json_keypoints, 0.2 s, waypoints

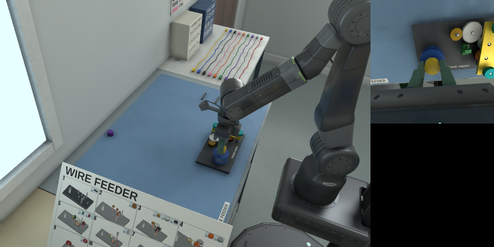R 395 54 935, 0 0 -100, 1 -100 0, 29. Base. Camera 253 843 1688, 26 -72 -64, -92 -39 7
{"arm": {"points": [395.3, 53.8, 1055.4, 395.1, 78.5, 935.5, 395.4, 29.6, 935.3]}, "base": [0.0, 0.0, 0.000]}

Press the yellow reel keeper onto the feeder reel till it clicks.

{"arm": {"points": [395.3, 53.9, 1050.1, 395.5, 72.8, 930.2, 395.7, 35.8, 930.0]}, "base": [0.1, -0.1, 0.000]}
